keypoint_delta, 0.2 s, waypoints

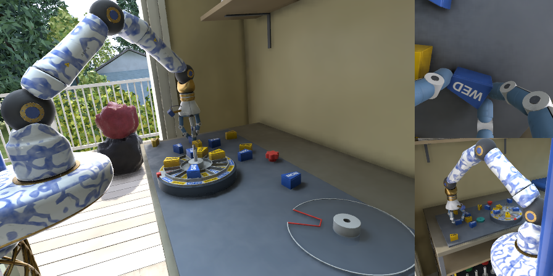R -92 277 974, 0 100 0, -25 0 97, 32, tips 0 -46 146, 11 7 147, -10 8 146. Base. Camera 318, -3 29 96, 100 10 0

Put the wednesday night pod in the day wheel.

R501487496496499514504499486t500511498i496495498m504494498
